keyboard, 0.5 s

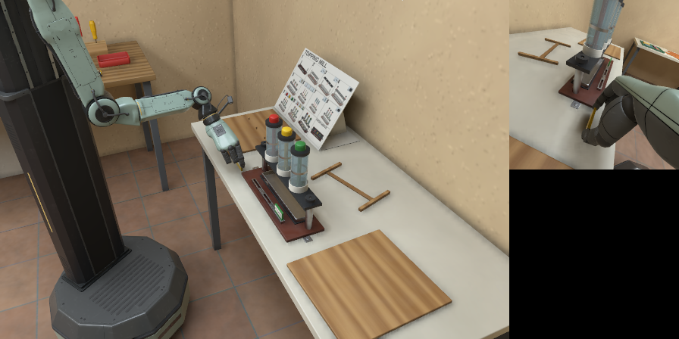R -76 860 1283, 29 95 12, 39 -1 -92, 31, tips 19 21 149, 20 90 150, 8 53 89, -13 49 80. Base. Camera 898, -1 58 82, 100 2 0

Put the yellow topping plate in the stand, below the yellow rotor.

> r19 s1 x17 thumb 0 14 -2 index 1 -13 -2 middle 0 0 -6 ring 0 0 -5
